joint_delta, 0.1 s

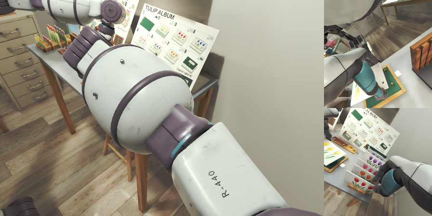R joints 135 43 -90 133 61 -85 85, 613 -31 145, 2 1 -100, 99 14 2, 14, tips 21 41 153, 34 75 155, 9 76 154. L joints 133 54 -99 100 120 -108 -127, 632 301 77, 5 1 -100, 100 6 5, 100, tips 22 2 153, 30 -118 155, 6 -119 154. Torso joints 294. Base. Camera 369 -446 578, 48 54 -69, 78 -62 6

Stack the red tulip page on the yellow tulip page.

R498500499499498501500499t500500500i500500499 L494498489459521494498486t500490501i500507501m500505500 T502 B500500500
